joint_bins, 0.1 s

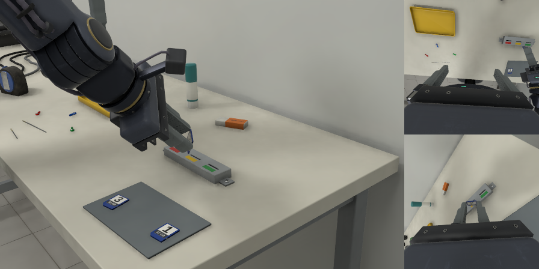R joints -56 29 -65 131 126 17 -84, 480 -198 920, 69 10 -72, -44 -73 -52, 23. L joints -35 30 -1 80 -16 83 37, 445 26 1056, 0 0 -100, 0 -100 0, 110. Torso joints 461. Camera 120 -733 1197, 55 74 -39, 79 -61 -4

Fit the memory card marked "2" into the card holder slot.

121 144 120 126 128 135 112 40 128 128 128 128 128 128 128 255 128
